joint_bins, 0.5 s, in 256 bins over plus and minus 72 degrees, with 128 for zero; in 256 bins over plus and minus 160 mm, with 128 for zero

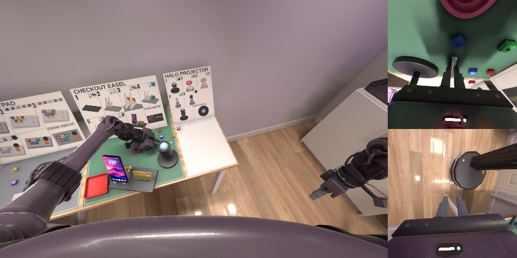R joints 2 97 -40 98 -61 19 67, 258 -471 128, -20 28 -94, -43 83 34, 20. L joints 36 30 -41 48 -63 -2 2, 551 185 17, 15 -60 -79, 97 25 0, 8. Torso joints 851. Base. Head 0 54. Camera 128 -2 752, 58 0 -81, 0 -100 0

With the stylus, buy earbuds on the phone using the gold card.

128 128 128 128 128 128 128 46 120 142 143 168 115 121 160 1 128 128 128 128 128 128
